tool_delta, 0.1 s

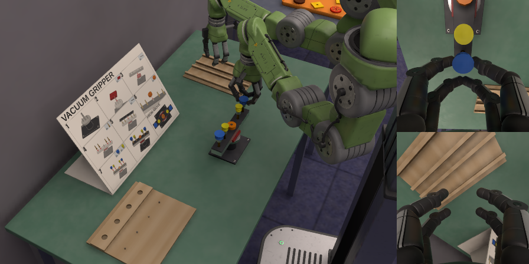R 67 1000 1390, 0 100 0, 38 0 -92, 43, tips 18 -30 146, 18 29 146, -18 30 146, -18 -29 146. L 163 985 1146, 0 100 0, -89 0 46, 21, tips 18 19 146, 18 -19 146, -18 -5 145, -18 5 145. Base. Camera 1130, 0 71 70, 100 0 0

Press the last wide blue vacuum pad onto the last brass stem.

R500500500500500500499t500500500i500500500m500500500r500501500 L500501498500500500487t500497499i500506499m500505498r500495498 B500500500
